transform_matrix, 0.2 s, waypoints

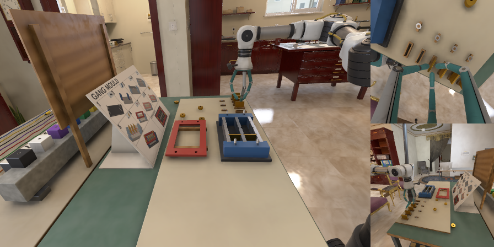R 240 -620 68, 1 0 -100, -21 -98 0, 20, tips 0 -16 200, 14 8 200, -14 8 199. Base. Camera 605 230 417, -8 -88 -47, -99 12 -6
matrix: 0.979 -0.205 0.006 0.240 -0.205 -0.979 0.000 -0.620 0.006 -0.002 -1.000 0.068; gripper: 0.020; thumb: 0.000 -0.016 0.200; index: 0.014 0.008 0.200; middle: -0.014 0.008 0.199
base: 0.000 0.000 0.000

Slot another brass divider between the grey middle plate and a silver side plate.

matrix: 0.979 -0.205 -0.003 0.242 -0.205 -0.979 -0.002 -0.619 -0.003 0.003 -1.000 0.056; index: 0.015 0.008 0.200; middle: -0.014 0.009 0.199
